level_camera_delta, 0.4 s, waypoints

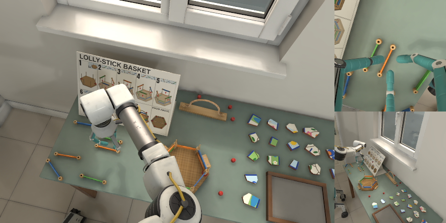R -166 870 324, 0 100 0, -32 0 -95, 27, tips 0 -20 199, 17 10 199, -17 10 199. Base. Camera 972, 5 88 47, 100 -6 0

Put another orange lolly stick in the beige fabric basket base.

R467558505501490499500t500499500i500500500m500500500 B500500500
